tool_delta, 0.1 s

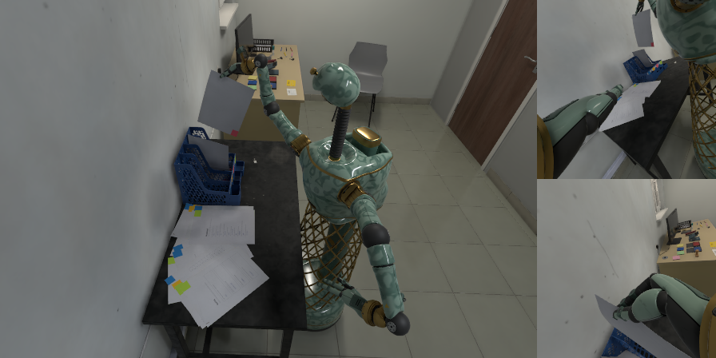R -190 520 1284, -86 46 -20, -12 20 97, 0, tips 14 31 106, 17 39 104, 3 40 105. L 256 875 444, -5 91 41, 85 26 -47, 25, tips 46 -87 62, 22 -121 81, 4 -129 85. Camera 1102, 2 66 75, 100 -2 0

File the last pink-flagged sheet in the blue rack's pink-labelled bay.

R488504506499500502500t500516495i500495498m501497499 L500500500500500500499t500500500i501500500m500500500
